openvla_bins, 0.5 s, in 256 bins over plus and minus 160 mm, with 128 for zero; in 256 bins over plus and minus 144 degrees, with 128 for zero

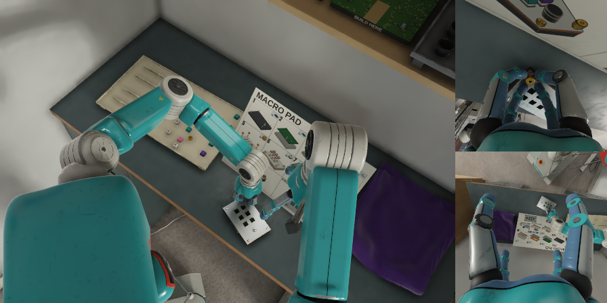R 136 98 736, -4 48 88, -26 -85 46, 126, tips 0 -73 123, 72 0 123, 0 72 123, -72 0 123. L 59 142 1302, -5 48 87, 87 -41 28, 21, tips 0 17 123, 17 0 123, 0 -17 123, -17 0 124. Base. Camera 1245, 4 -48 -88

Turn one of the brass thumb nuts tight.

128 128 128 128 128 128 255 128 128 128 128 128 128 128 128 128 128 128 128 128 128 128 131 101 78 42 128 128 128 128 128 128 128 128 128 128 128 128 128 128 128
